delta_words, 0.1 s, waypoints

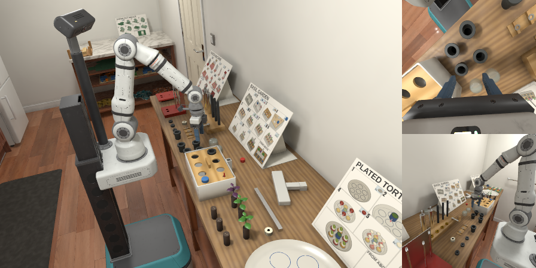R -84 807 1342, 0 100 -1, 27 1 96, 62. Base. Camera 920, -5 51 86, 100 10 0

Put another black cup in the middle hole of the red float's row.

R left 13 down 8 away 25 tipaway 0 B500500500
